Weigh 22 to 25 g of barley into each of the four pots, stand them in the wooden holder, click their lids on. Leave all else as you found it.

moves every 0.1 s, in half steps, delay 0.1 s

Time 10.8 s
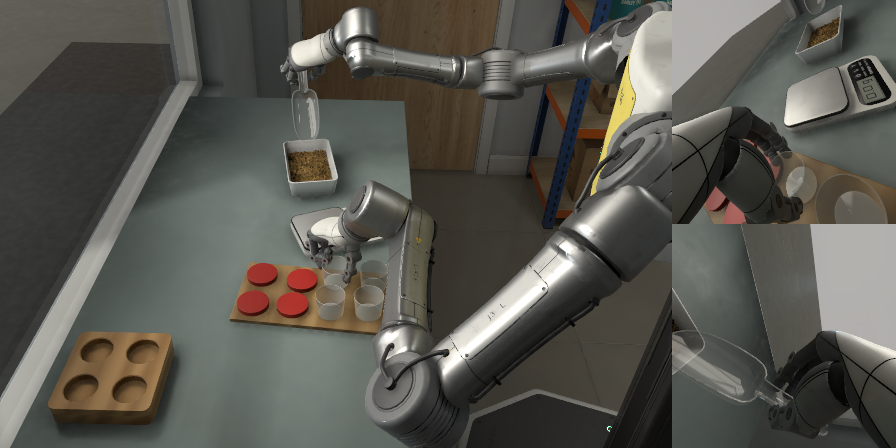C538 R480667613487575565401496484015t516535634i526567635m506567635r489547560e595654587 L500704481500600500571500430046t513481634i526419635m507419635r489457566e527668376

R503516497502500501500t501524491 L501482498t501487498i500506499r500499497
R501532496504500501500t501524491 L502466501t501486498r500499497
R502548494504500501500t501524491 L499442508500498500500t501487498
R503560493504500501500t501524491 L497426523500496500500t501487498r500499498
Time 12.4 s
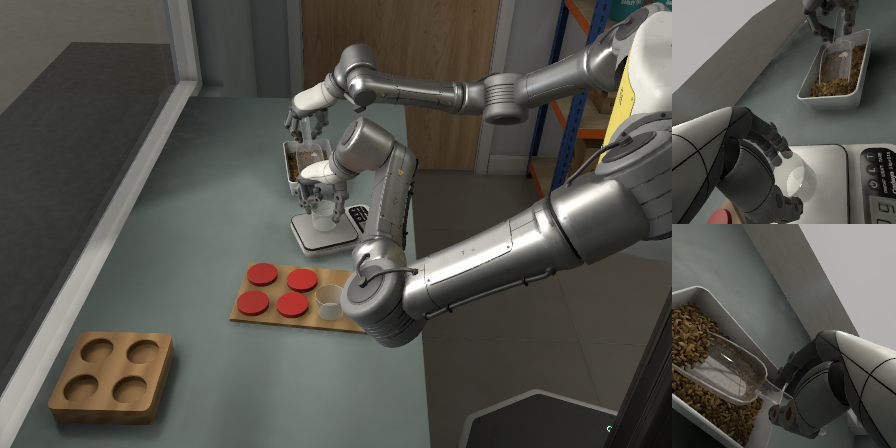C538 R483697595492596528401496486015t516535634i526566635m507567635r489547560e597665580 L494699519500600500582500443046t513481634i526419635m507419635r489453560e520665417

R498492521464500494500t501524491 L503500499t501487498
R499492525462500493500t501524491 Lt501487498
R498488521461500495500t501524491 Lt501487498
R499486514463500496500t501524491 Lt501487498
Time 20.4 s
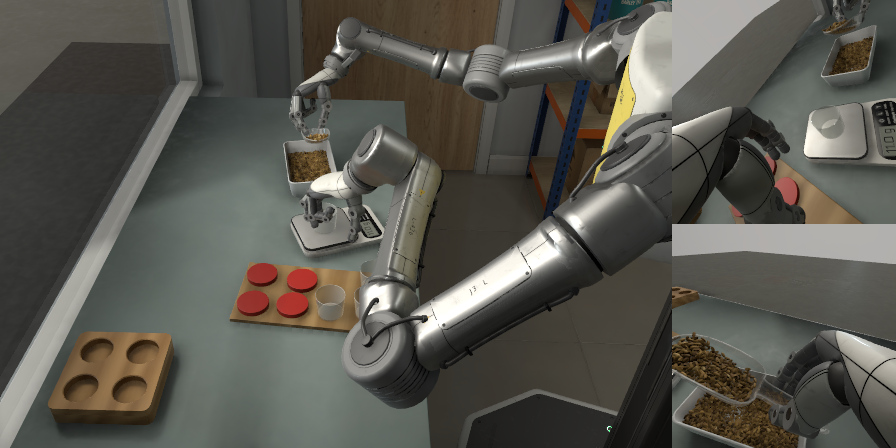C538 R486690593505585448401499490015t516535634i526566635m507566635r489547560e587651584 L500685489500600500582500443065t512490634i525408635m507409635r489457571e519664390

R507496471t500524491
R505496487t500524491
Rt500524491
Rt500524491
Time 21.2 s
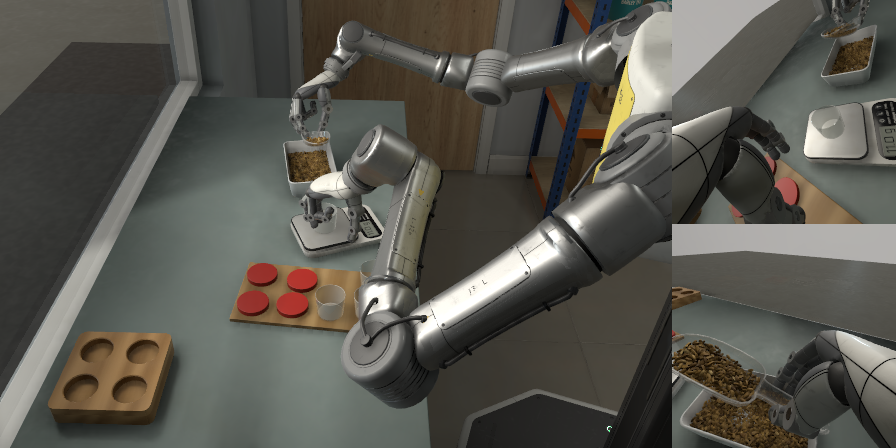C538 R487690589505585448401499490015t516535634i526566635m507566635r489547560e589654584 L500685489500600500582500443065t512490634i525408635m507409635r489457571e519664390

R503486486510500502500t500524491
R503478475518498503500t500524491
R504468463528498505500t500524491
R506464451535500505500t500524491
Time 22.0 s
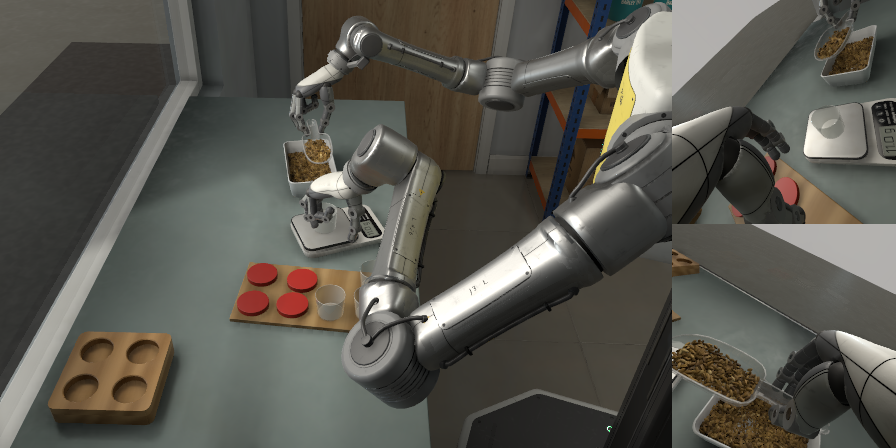C538 R488682576500598480401498489015t516535634i526566635m507566635r489547560e596659585 L500685489500600500582500443065t512490634i525408635m507409635r489457571e519664390

R509512413526500504500t500524491
R509520424521498502500t500524491
R508516443514498501500t500524491
R507510466t500524491
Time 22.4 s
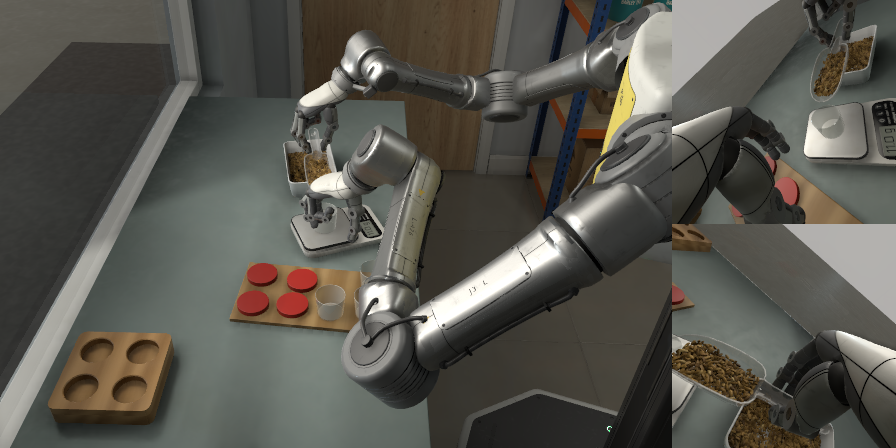C538 R489684559498600501401498488015t516535634i526566635m507566635r489547560e596664580 L500685489500600500582500443065t512490634i525408635m507409635r489457571e519664390

R504504484502500501500t500524491
Rt500524491
Rt500524491
Rt500524491
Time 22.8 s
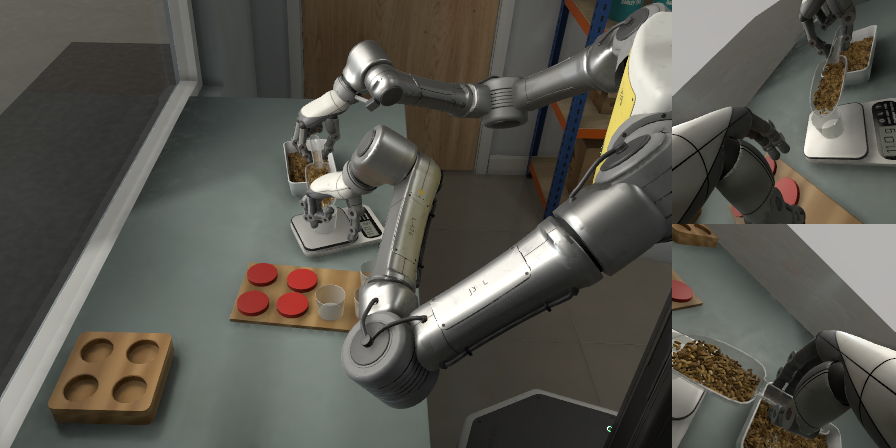C538 R490686555497600505401497488015t516535634i526566635m507566635r489547560e596666578 L500685489500600500582500443065t512490634i525408635m507409635r489457571e519664390

Rt500524491
Rt500524491
R502498501t500524491
Rt500524491
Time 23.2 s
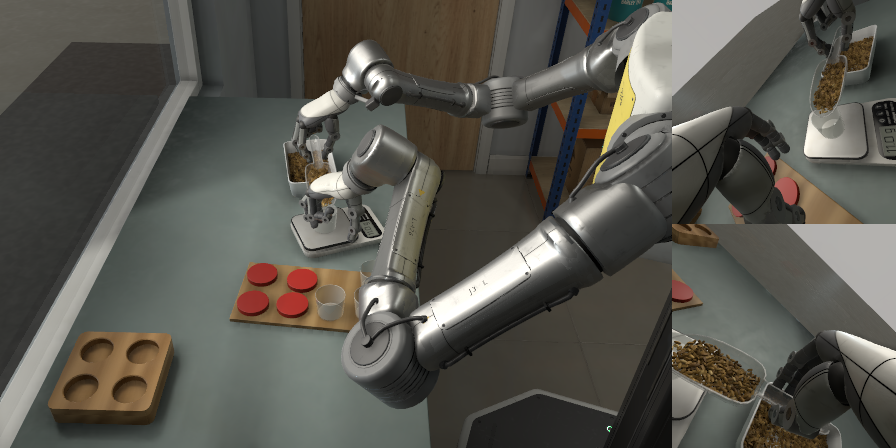C538 R490686555497600504401498488015t516535634i526566635m507566635r489547560e596666578 L500685489500600500582500443065t512490634i525408635m507409635r489457571e519664390

Rt500524491
Rt500524491
Rt500524491
R503494499503500499500t500524491
R503482493512500498500t500524491
R502468484522498498500t500524491
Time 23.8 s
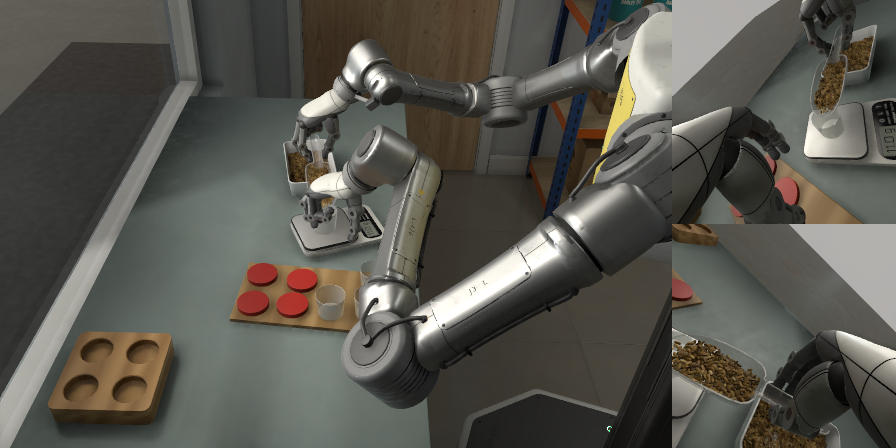C538 R490685556498600506401498488015t516535634i526566635m507566635r489547560e596666578 L500685489500600500582500443065t512490634i525408635m507409635r489457571e519664390

R504462478529498498500t500524491
R503462475532500502500t500524491
R504466474533500504500t500524491
R505468472533500504500t500524491
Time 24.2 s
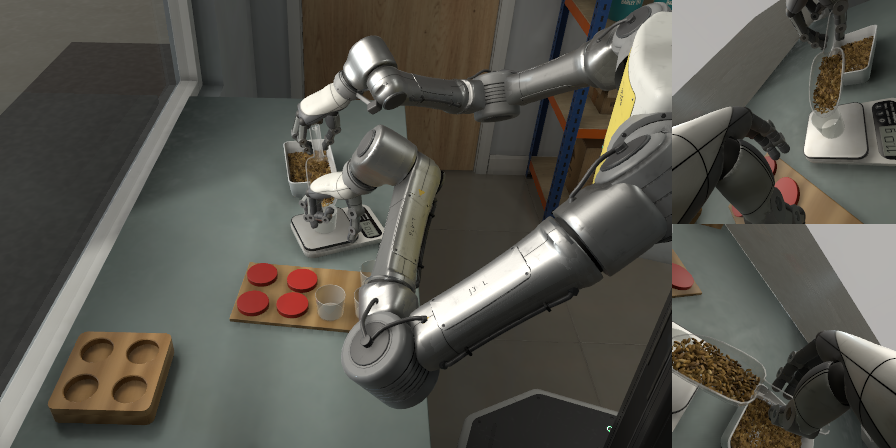C538 R490678552497596528401500487015t516535634i526566635m507566635r489547560e590662578 L500685489500600500582500443065t512490634i525408635m507409635r489457571e519664390

R506472468531500504500t500524491
R506474468531500504500t500524491
R505478472525500501500t500524491
R504484478519500501500t500524491
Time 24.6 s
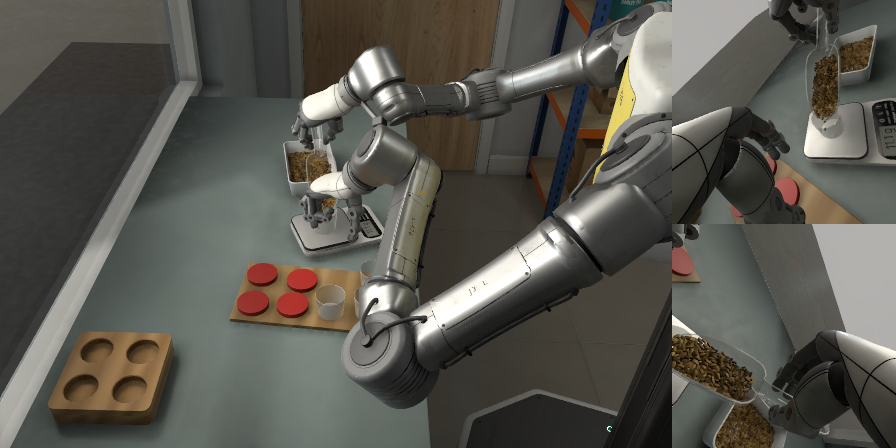C538 R491672546494587549401500487015t516535634i526566635m507566635r489547560e584660575 L500685489500600500582500443065t512490634i525408635m507409635r489457571e519664390

R505486483514500501500t499524491
R505488483514500501500t499524491
R505488483514500501500t499524491
R503488486513500501500t499524491
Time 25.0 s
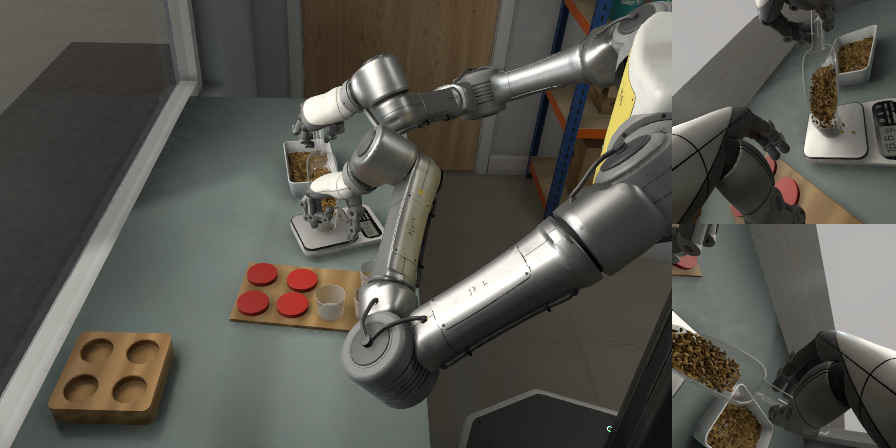C538 R492669543493580559401501487015t516535634i526566635m507566635r489547560e580658572 L500685489500600500582500443065t512490634i525408635m507409635r489457571e519664390

R500502504494500498500t499524491e504496506
R497520529474500496500t499524491e524504520
R498528542465500495500t499524491
R500524539465500497500t499524491
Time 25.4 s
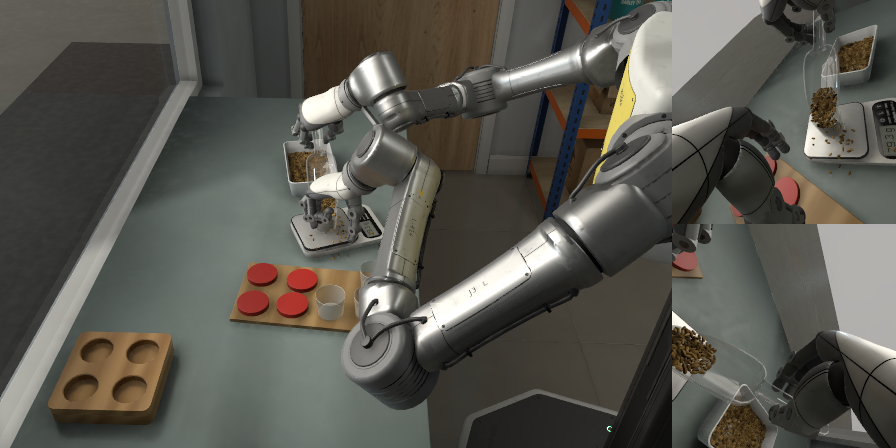C538 R491670544494583555401501487015t516535634i526566635m507566635r489547560e581658574 L500685489500600500582500443065t512490634i525408635m507409635r489457571e519664390

R499514523475500499500t499524491
Rt499524491
Rt499524491
Rt499524491
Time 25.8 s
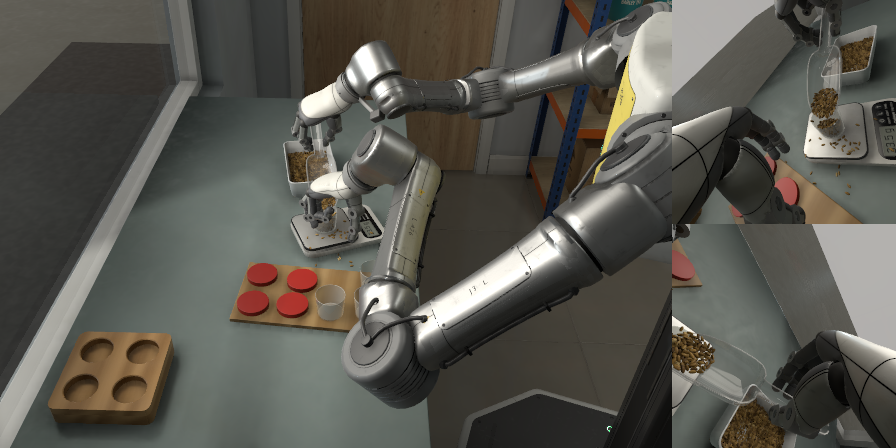C538 R491674549496592539401501487015t516535634i526566635m507566635r489547560e586660576 L500685489500600500582500443065t512490634i525408635m507409635r489457571e519664390

Rt499524491
Rt499524491
Rt499524491
Rt499524491
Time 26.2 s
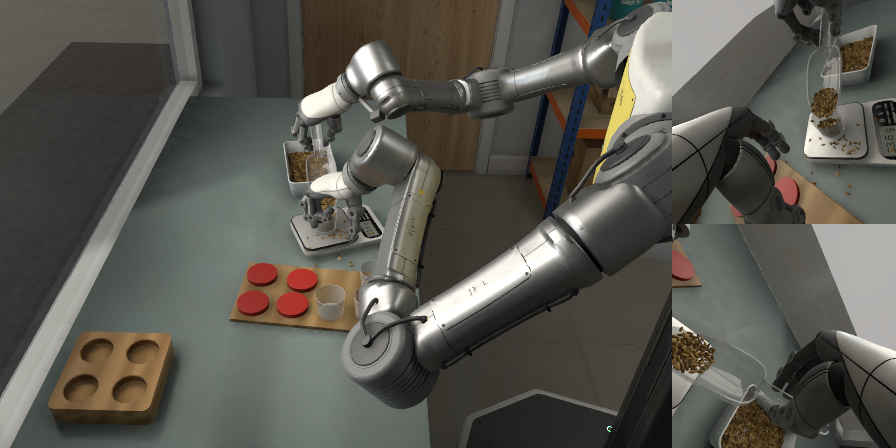C538 R491674549496592539401501487015t516535634i526566635m507566635r489547560e586660576 L500685489500600500582500443065t512490634i525408635m507409635r489457571e519664390

Rt499524491
Rt499524491
R504494495507500503500t499524491
R506486485522500509500t499524491
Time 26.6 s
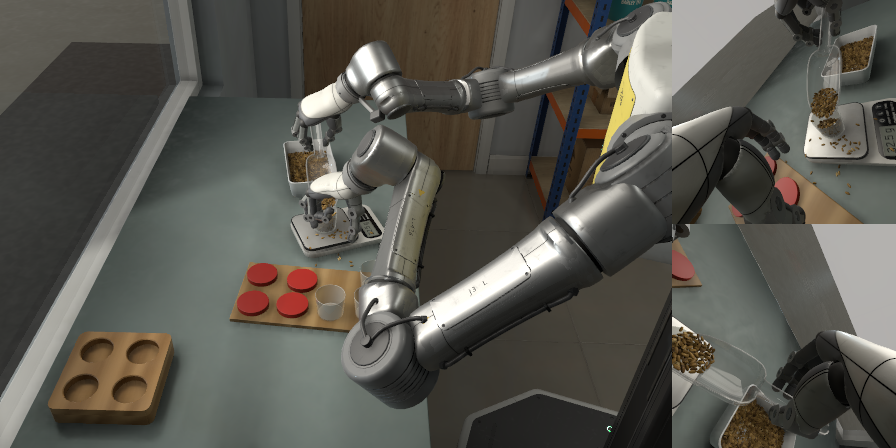C538 R491674549495591540401501487015t516535634i526566635m507566635r489547560e586660576 L500685489500600500582500443065t512490634i525408635m507409635r489457571e519664390

R507480472532500511500t499524491
R507476462536500508500t499524491
R506482474525500503500t499524491
R502502507494500498500t499524491
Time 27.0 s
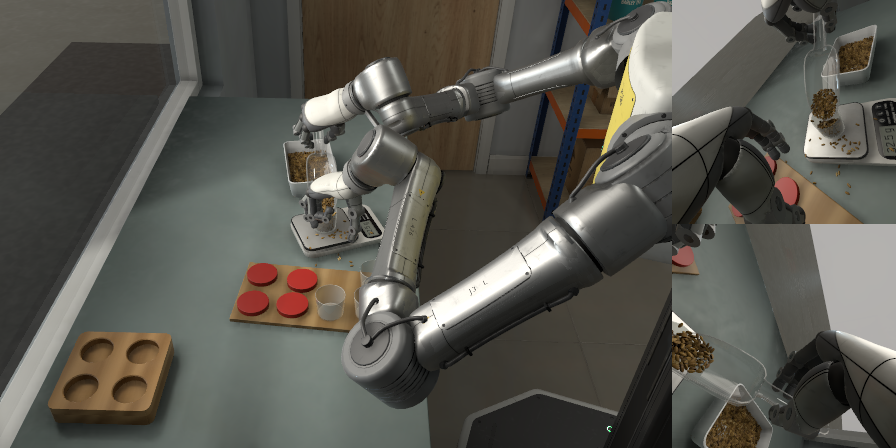C538 R491670545490581558401497487015t516535634i526566635m507566635r489547560e582659574 L500685489500600500582500443065t512490634i525408635m507409635r489457571e519664390

R498522532472500495500t499524491
R497528540463500496500t499524491
R498520532468500498500t499524491
R501508513t499524491
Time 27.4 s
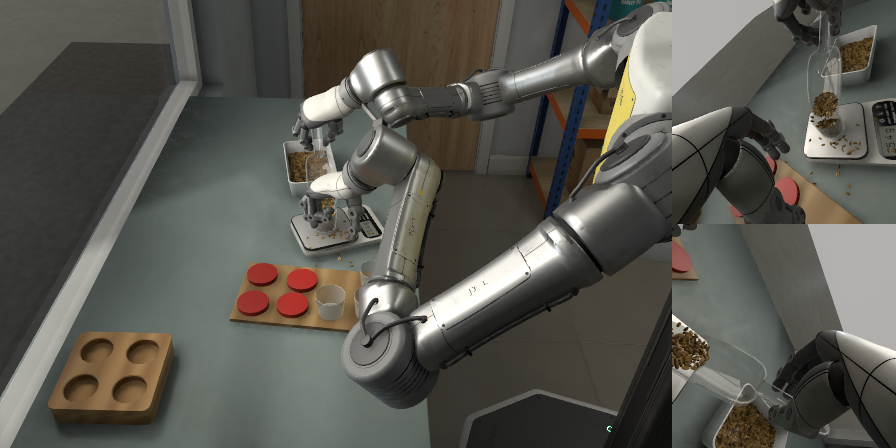C538 R491675549493590544401498487015t516535634i526566635m507566635r489547560e586661576 L500685489500600500582500443065t512490634i525408635m507409635r489457571e519664390

R504500501496500500500t499524491
Rt499524491
Rt499524491
R500498500t499524491
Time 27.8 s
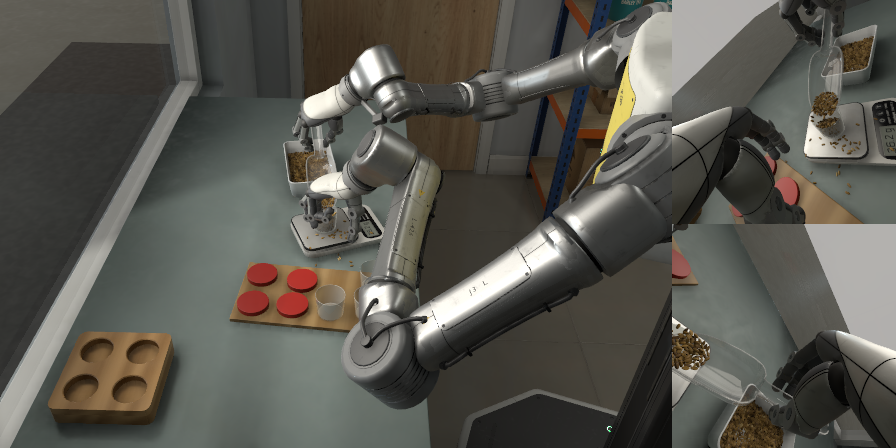C538 R491675550492592539401497487015t516535634i526566635m507566635r489547560e589662577 L500685489500600500582500443065t512490634i525408635m507409635r489457571e519664390

Rt499524491
Rt499524491
Rt499524491
Rt499524491
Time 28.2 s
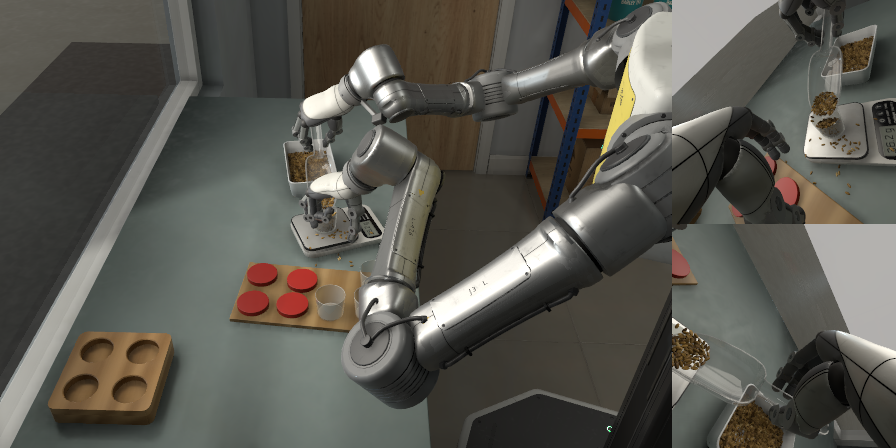C538 R491676550492592540401497487015t516535634i526566635m507566635r489547560e589662577 L500685489500600500582500443065t512490634i525408635m507409635r489457571e519664390

R503498499t499524491
Rt499524491
R502492505t499524491
R500482517498500499500t499524491
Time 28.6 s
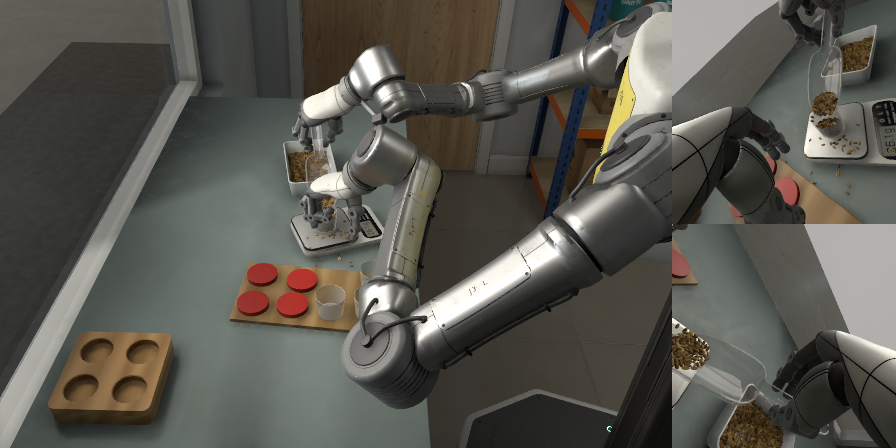C538 R491676550492592540401497487015t516535634i526566635m507566635r489547560e589662577 L500685489500600500582500443065t512490634i525408635m507409635r489457571e519664390

R495476541t499524491 L502498505
R490476569496498500500t499524491 L500500517
R487482592t499524491 L494502536
R487492603t499524491 L491502556
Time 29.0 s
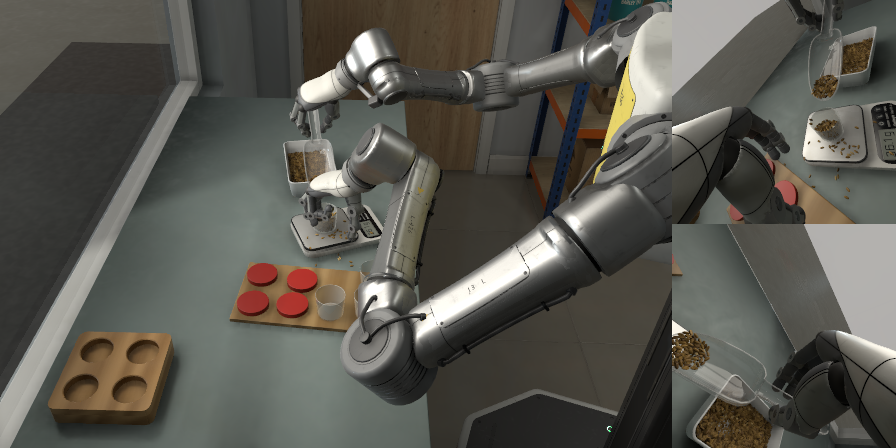C538 R489671561492592538401497487015t516535634i526566635m507566635r489547560e590658581 L499685491500600500582500443065t512490634i525408635m507409635r489457571e519665392

R488498607t499524491 L490502574500502500500e485488570
R487500609t499524491 L488502585
R487500604t499524491e513470527 L486504585
R487500598t499524491 L487504577
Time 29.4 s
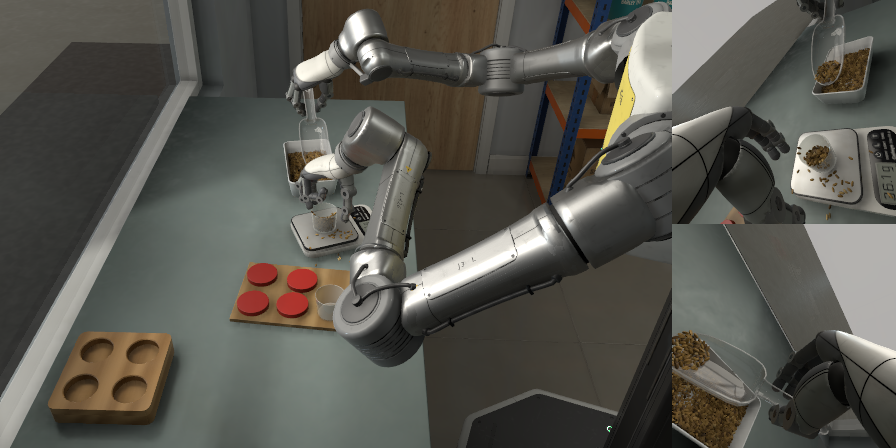C538 R485671585493593537401498487015t516535634i526566635m507566635r489547560e595652588 L496687508501600499582499443065t512490634i525408635m507409635r489457571e517663406

R489498582t499524491 L491508556
R492498557t499524491 L496514531
R497498529t499524491 L498512510
Rt499524491 L500506500
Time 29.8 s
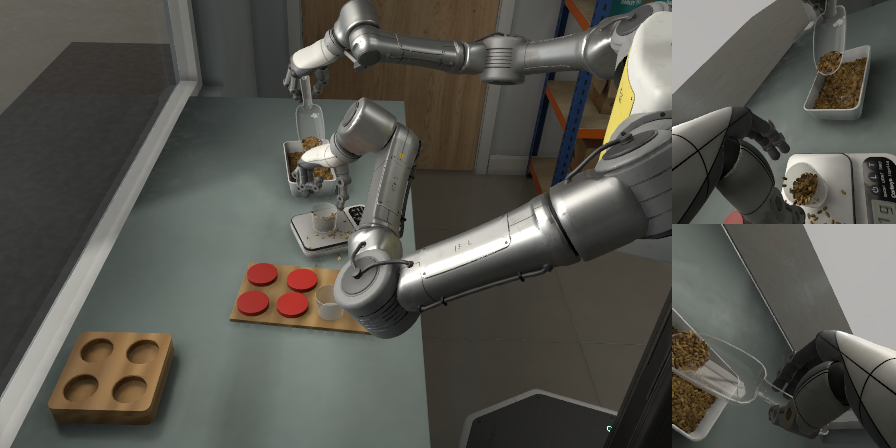C538 R483672600493593537401497486015t516535634i526566635m507566635r489547560e596647592 L495689519501600499582499443065t512490634i525408635m507409635r489457571e517662418

R501496498t499524491
Rt499524491 L503498499500500500500
Rt499524491
Rt499524491
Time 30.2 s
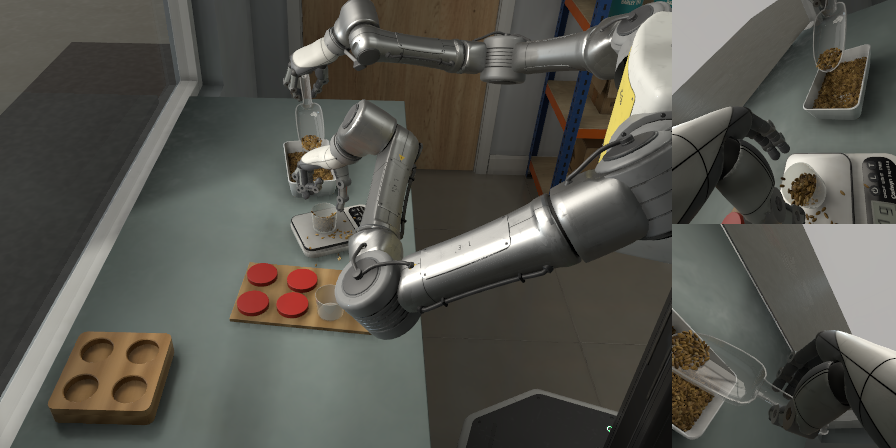C538 R483672602492592537401497487015t516535634i526566635m507566635r489547560e596647592 L495690520500600500582499443065t512490634i525408635m507409635r489457571e517662419

Rt499524491
Rt499524491
R501496496t499524491
R501496496t499524491
Rt499524491
R501496496t499524491
Rt499524491
Rt499524491
R502492501506500500500t499524491 L500506496
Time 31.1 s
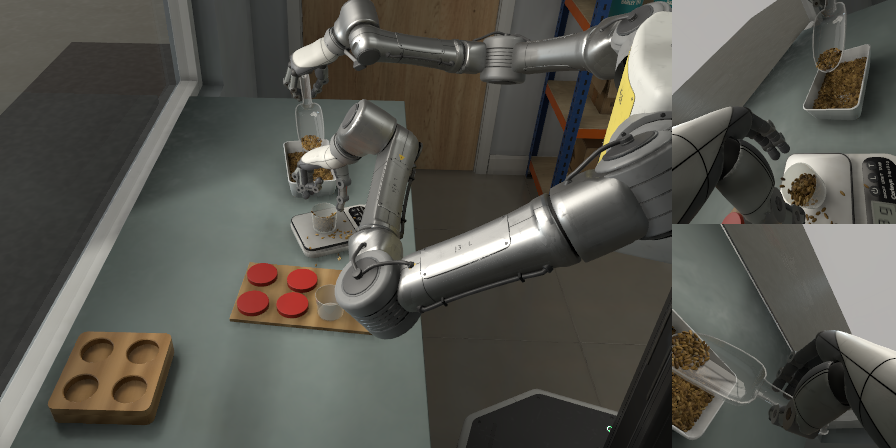C538 R483672602492592537401497487015t516535634i526566635m507566635r489547560e596647592 L495690520500600500582499443065t512490634i525408635m507409635r489457571e517662419

R503488508514500503500t499524491 L500518496
R506482513522500504500t499524491 L500530496
R507480516529500503500t499524491 L499536497501500503500
R506480517531500504500t499524491 L499534497
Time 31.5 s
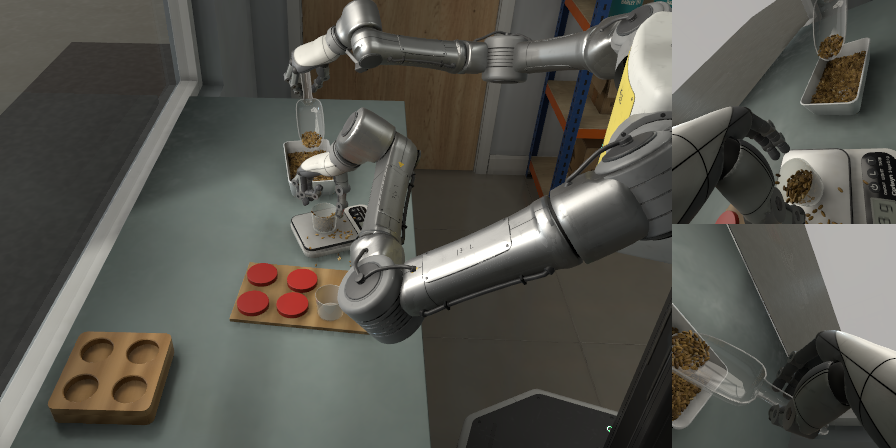C538 R483669605490587548401497486015t516535634i526566635m507566635r489547560e597647593 L494695519500600500582500443065t512490634i525408635m507409635r489457571e518664418

R507482516533500504500t499524491 L501524496t500498500i500502500m499502500
R507484514533500504500t499524491 L503512497t501495500i500505500m499505500
R508486512533500504500t499524491
R506488511526500504500t499524491 Lt501496500i500505500m500505500
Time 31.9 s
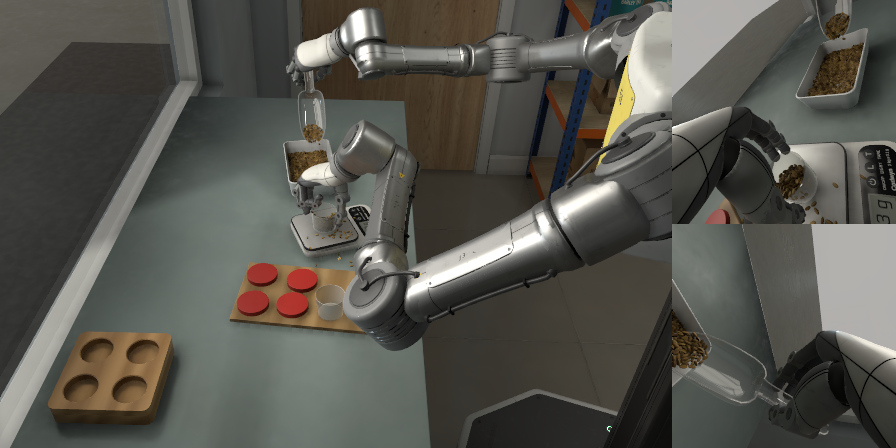C538 R484666609488575565401497485015t516535634i526566635m507566635r489547560e599647593 L494699519499600500582500442061t512488634i525411635m507411635r489457571e520666417

R504492506518500503500t499524491 Lt501496500i500505500m500505500
R502494501510500502500t499524491 Lt501496500i500505500m500505500
Rt499524491 Lt501496500i500505500m500505500
Rt499524491 Lt501496500i500505500m500505500
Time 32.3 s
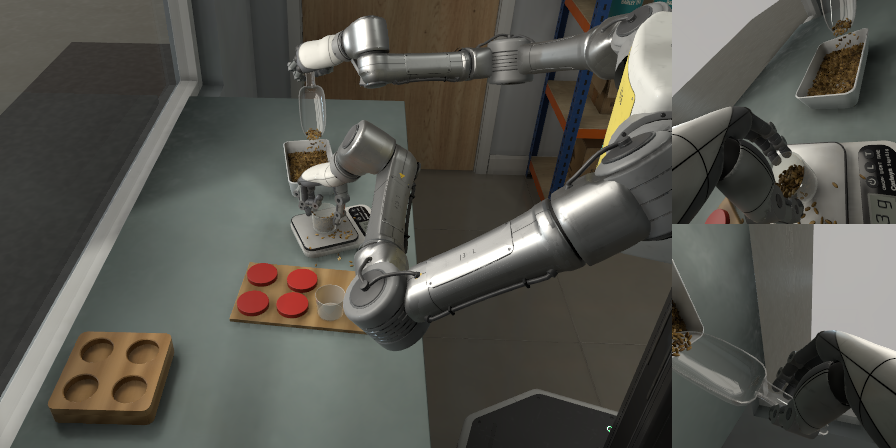C538 R485664611487564576401497485015t516535634i526566635m507566635r489547560e600648593 L494699519499600500582500443049t513483634i525417635m506418635r489457571e520666417

R503498499t499524491 Lt500499500i501500500m500501500
Rt499524491 Lt500494499i500503499m500503499r500500499
Rt499524491 Lt501488498i499505499m500505498r500500497
Rt499524491 Lt501485498i499507499m500507498
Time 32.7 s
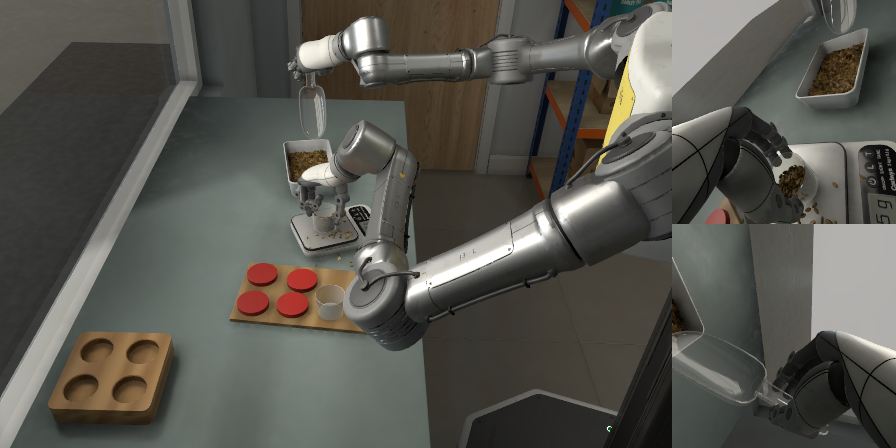C538 R485664611487564576401497485015t516535634i526566635m507566635r489547560e600648593 L494699519499600500582500443047t513483634i526419635m506419635r489457571e520666417

Rt499524491 Lt501486498r500500497
Rt499524491 Lt501486498r500500497
Rt499524491 Lt501486498r500500497
Rt499524491 Lt501486498r500500497
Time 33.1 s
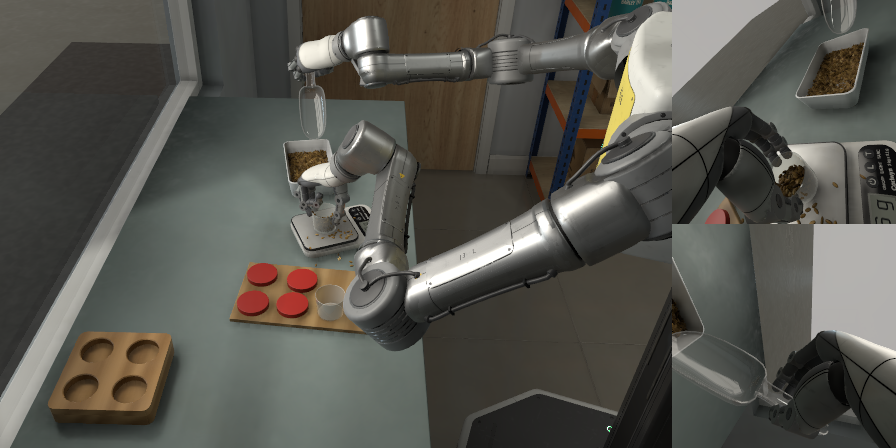C538 R485664611487564576401497485015t516535634i526566635m507566635r489547560e600648593 L494699519499600500582500443046t513481634i526419635m507420635r489457567e520666417

Rt499524491 Lt501486498r500499497
Rt499524491 Lt501486498r500499497
Rt499524491 Lt501486498r500499497
R502506494504500500500t499524491 L499488497t501486498r500499498e493488502
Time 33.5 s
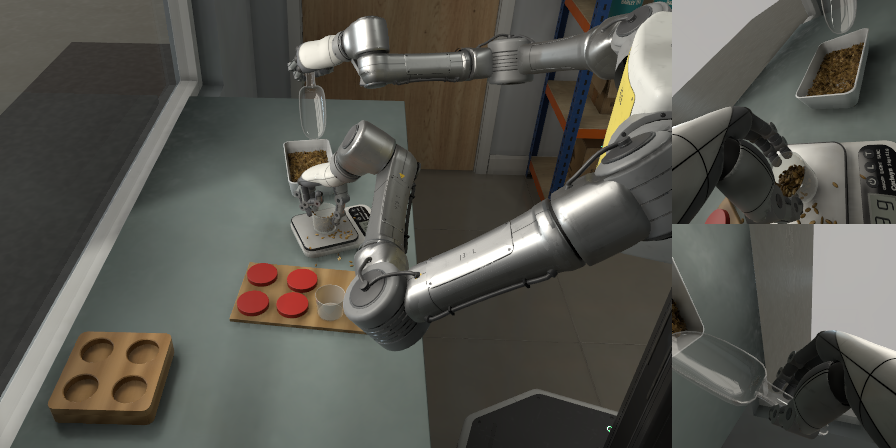C538 R485664611487564576401497485015t516535634i526566635m507566635r489547560e600648593 L494699519499600500582500443046t513481634i526419635m507420635r489456563e520666417

R502518490508500501500t499524491 L498470495500498500500t501486498e488482504
R502536484513502501500t499524491 L487456480500494500500t501486498r500498499e485482494
R504550480514502501500t499524491 L467450459500488500500t501486498e482482480
R503554477510500502500t499524491 L446462436500480500500t501486498e484484464
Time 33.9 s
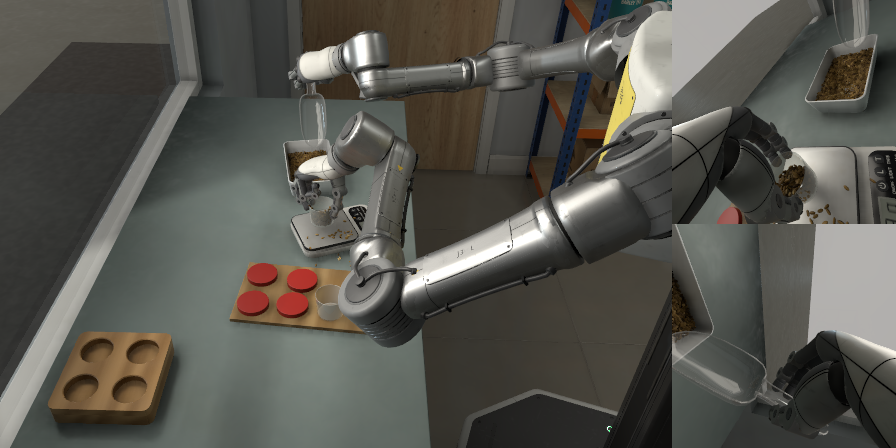C538 R485670610487559580401498486015t516535634i526566635m507566635r489547560e600651592 L492693517499600500584501445046t513481634i526419635m507420635r489454561e518664416

R504552480500500500500t499524491 L434482422501474498500t501486498e489490453
R503540488486500497500t499524491 L428494416500472500500t501486498
R503530499474500496500t499524491 L427496413500472500500t501486498
R502524505465500497500t499524491m499489495 L429498414498472499500t501486498i499507499
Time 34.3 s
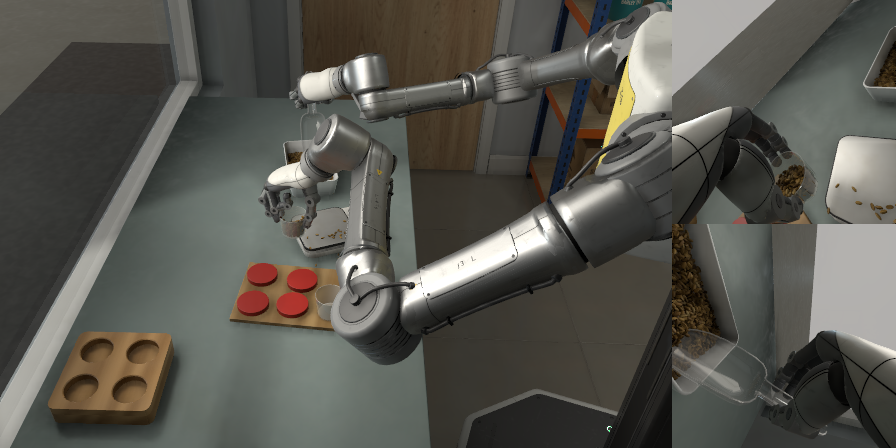C538 R485680607488562577401498486015t516535634i526566635m507566635r489547560e601657589 L477689500500600500593500462046t513481634i526419635m507420635r489453560e516661406

R502524505463500496500t499524491 L428498416497472501500t501486498e494488457
R501524498465500495500t499524491 L428498416499474502500t501486498e493486458
R502526490465500495500t499524491 L427498413500474500500t501486498e496488462
R504526480467500498500t499524491 L427498413500472500500t501486498e498488467
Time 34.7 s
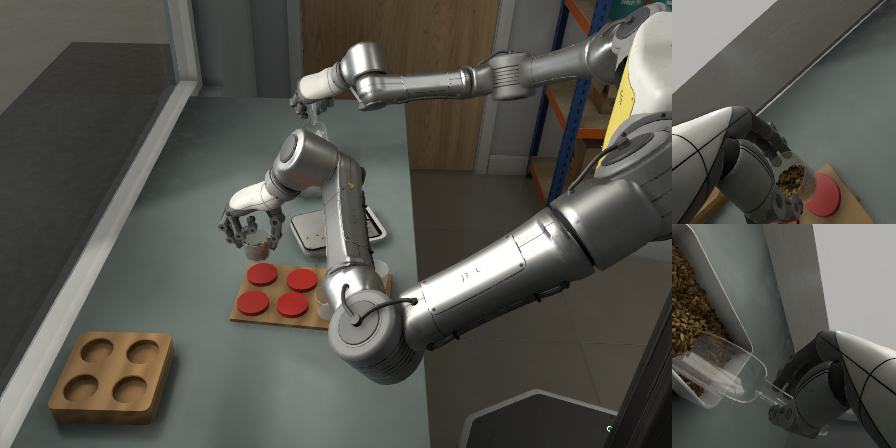C538 R486687607490581558401498487015t516535634i526566635m507566635r489547560e602656590 L461689482500600500598500482046t513481634i525419635m507420635r489453560e515660396

R507526472469500496500t499524491 L428496416499472502500t501486498e496484473
R506524468474500496500t499524491 L430496416499472502500t501486498e494484476
R506522464477500497500t499524491 L429496414499472502500t501486498e493484480
R506520464477500497500t499524491 L427496413499472502500t501486498e493484484
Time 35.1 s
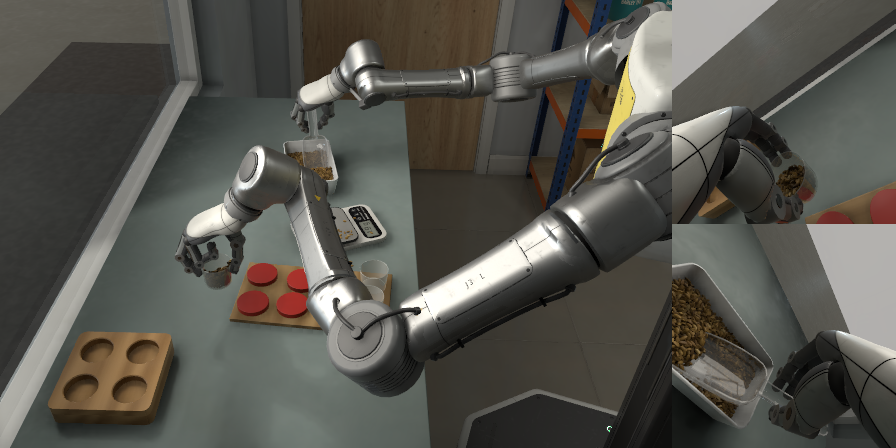C538 R486694600493592539401497487015t516535634i526566635m507566635r489547560e602656589 L445689463501600500600499503046t513481634i525419635m507420635r489453560e514657388

R506516468474500496500t499524491 L428496416500472500500t501486498e491482490
R504508484469500496500t499524491 L428496416500472500500t501486498e489480496
R500500504465500495500t499524491 L428496416499474502500t501486498e487478499
R499492519465500495500t499524491m500490496 L428496416499474502500t501486498e487478506
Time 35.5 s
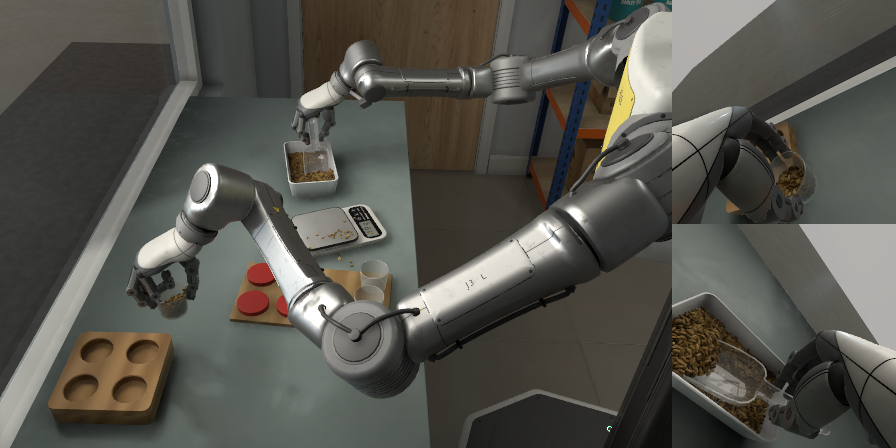C538 R487697594495598519401498488015t516535634i526566635m507566634r489547560e602658588 L428689445501600501597499524046t513481634i525419635m507420635r489453560e513653385

R499490525465500497500t499524491 L428496416499472502500t501486498e484476513
R499490523463500496500t499524491 L430496416499472502500t501486498e481472520
R500488517463500496500t499524491 L430496416499472502500t501486498e478468528
R501488509463500496500t499524491 L433496420499474504500t501486498
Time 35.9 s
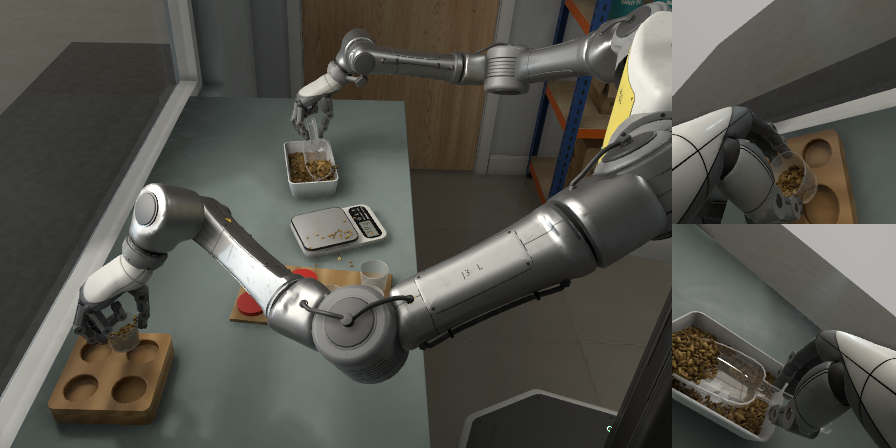C538 R486696598499600492401498488015t516535634i526566635m507566634r489547560e599652590 L412689426502600501590498543046t513481634i525419635m507420635r489453560e510647386

R501486503463500496500t499524491 L437498426499476504500t501486498
R503484493464500494500t499524491 L453506445497482501500t501486498
R504482480465500495500t499524491 L476516469497490501500t501486498
R503482477469500496500t499524491 L492516488499496504500t501486498
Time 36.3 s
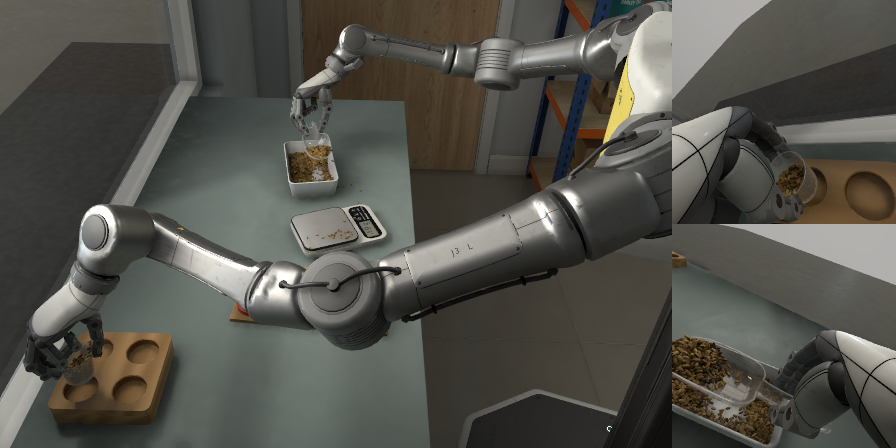C538 R486693597502594465401498489015t516535634i526566635m507566635r489547560e594649590 L400690412502600501582498557045t513481634i525419635m507420635r489453560e505640393

R504482480477500497500t499524491 L501506496499498504500t501486498
R503488486486500499500t499524491 L504500500t501486498
Rt499524491 Lt501486498
Rt499524491 Lt501486498
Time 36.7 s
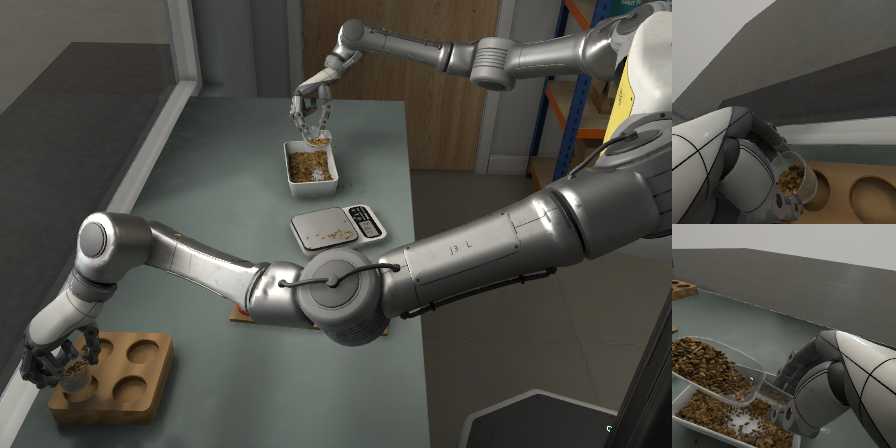C538 R487691593503588452401498489015t516535634i526566635m507566635r489547560e591648589 L399692411501600500581500558046t513481634i525419635m507420635r489453560e505641395

Rt499524491 L504498501t501486498
R503496497t499524491 Lt501486498
Rt499524491 Lt501486498
Rt499524491 Lt501486498
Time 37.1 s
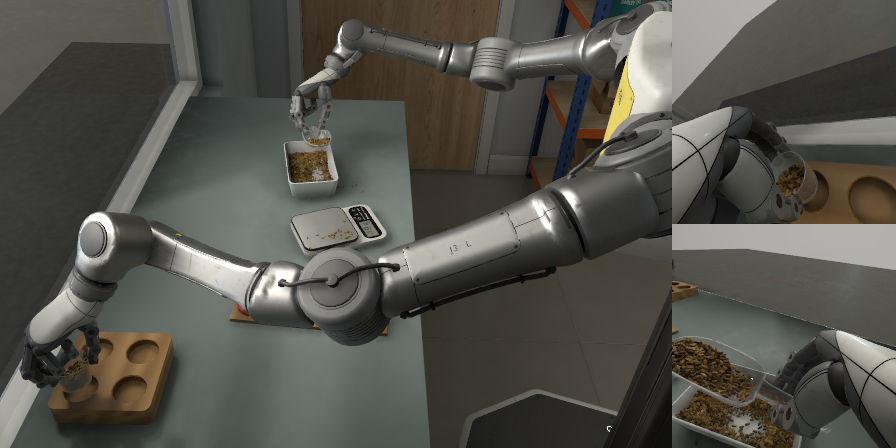C538 R487691593504587452401498489015t516535634i526566635m507566635r489547560e591648589 L399692411500600500581500558046t513481634i525419635m507420635r489453560e505641395

Rt499524491 L506498500t501486498
R503498499t499524491 Lt501486498
Rt499524491 Lt501486498
Rt499524491 Lt501486498
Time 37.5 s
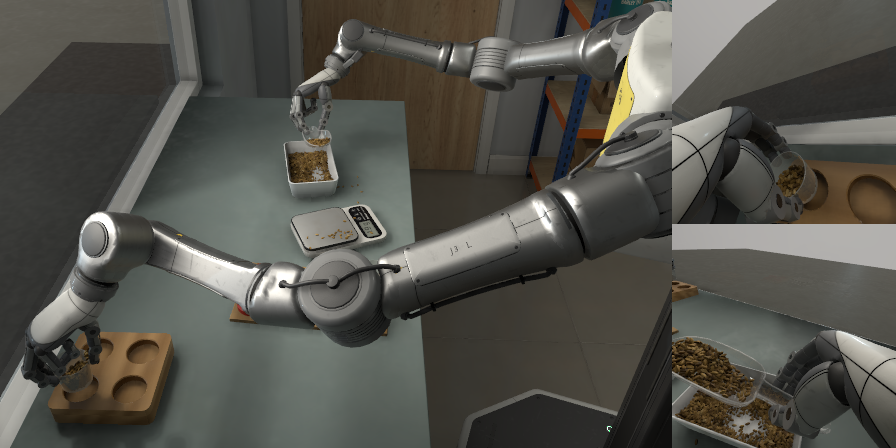C538 R487691593504587452401498489015t516535634i526566635m507566635r489547560e591648589 L399692412500600500582500558046t513481634i525419635m507420635r489453560e505641395

Rt499524491 Lt501486498
Rt499524491 L504498500t501486498
Rt499524491 L504508500t501486498
Rt499524491 L504518501t501486498
Rt499524491 L504526501t501486498
Rt499524491 L504526500t501486498
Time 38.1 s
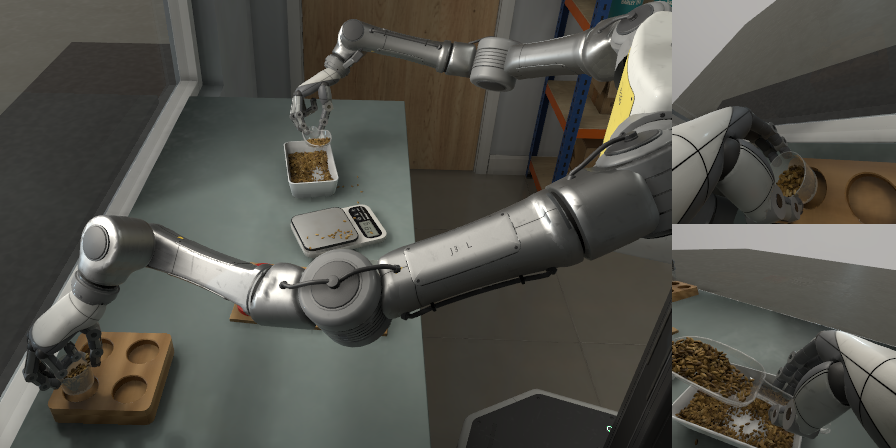C538 R487691593504588452401498489015t516535634i526566635m507566635r489547560e591648589 L399694412501600500581500558046t513481634i525419635m507420635r489453560e505642396

Rt499524491 L505524498t501486498
Rt499524491 L504518500t501486498
Rt499524491 L504510500t501486498
Rt499524491 Lt501486498
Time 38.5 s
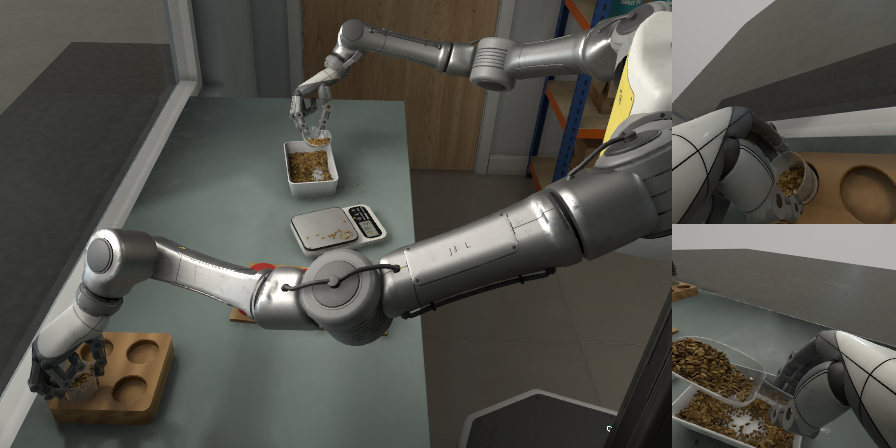C538 R487691593504588452401498489015t516535634i526566635m507566635r489547560e591648589 L399700412501600500582500558045t513481634i525419635m507420635r489453560e506644398

Rt499524491 Lt501486498
Rt499524491 Lt501486498
Rt499524491 Lt501486498
Rt499524491 Lt501486498
